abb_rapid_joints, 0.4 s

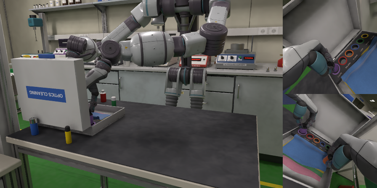R joints 31 50 -22 104 37 -67 27, 688 -387 124, 2 0 -100, 100 -1 2, 22, tips 21 35 153, 30 79 154, 6 77 154. L joints 74 7 -78 68 35 -58 47, 812 -185 97, 3 -1 -100, -93 35 -3, 20, tips 21 -35 153, 30 -75 154, 5 -77 154. Torso joints 552. Base. Camera 1510 387 377, -88 -41 -25, -42 91 -3
T_ROB_R: MoveAbsJ [30.9,49.6,-21.8,104.0,37.2,-67.0,27.3], vmax, fine, tool0;
T_ROB_R: g_MoveTo 22.3;
T_ROB_R: Set_thumb [21.2,35.5,153.1];
T_ROB_R: Set_index [29.5,79.2,154.5];
T_ROB_R: Set_middle [5.6,77.1,154.1];
T_ROB_L: MoveAbsJ [74.0,7.4,-78.5,68.1,35.4,-57.6,46.7], vmax, fine, tool0;
T_ROB_L: g_MoveTo 20.0;
T_ROB_L: Set_thumb [21.4,-35.5,152.7];
T_ROB_L: Set_index [30.4,-74.7,154.0];
T_ROB_L: Set_middle [5.5,-77.0,154.2];
Set_torso [551.8];
Set_base [0.0,0.0,0.0];

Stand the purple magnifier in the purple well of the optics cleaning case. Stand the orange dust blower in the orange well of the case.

T_ROB_R: g_MoveTo 7.6;
T_ROB_R: Set_thumb [22.4,46.3,151.0];
T_ROB_R: Set_index [29.1,70.5,151.9];
T_ROB_R: Set_middle [6.0,75.0,153.2];
T_ROB_L: MoveAbsJ [73.6,7.4,-78.5,68.2,35.0,-57.5,46.9], vmax, fine, tool0;
T_ROB_L: g_MoveTo 5.1;
T_ROB_L: Set_thumb [22.4,-45.2,150.6];
T_ROB_L: Set_index [30.0,-68.4,152.1];
T_ROB_L: Set_middle [5.8,-73.3,152.9];
